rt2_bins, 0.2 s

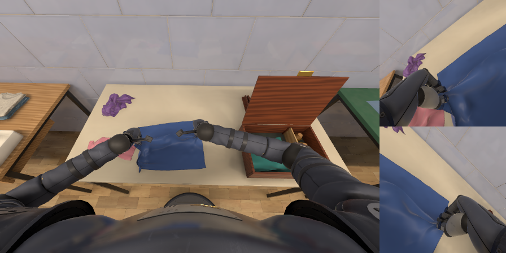R 483 -38 68, 0 0 -100, 100 9 0, 0, tips 15 37 125, 20 49 125, 4 49 125, -13 47 122, -28 49 109. L 436 261 68, 0 0 -100, -99 -17 0, 0, tips 15 -38 125, 20 -50 125, 4 -51 126, -13 -47 122, -28 -49 110. Base. Head 0 57. Camera 120 0 708, 54 0 -84, 0 -100 0

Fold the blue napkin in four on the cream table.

0 130 128 133 128 128 127 255 128 128 128 128 128 128 128 128 128 128 128 128 128 128 128 131 128 133 128 128 125 255 128 128 128 128 128 128 128 128 128 128 128 128 128 128 128 128 128 128 128 128
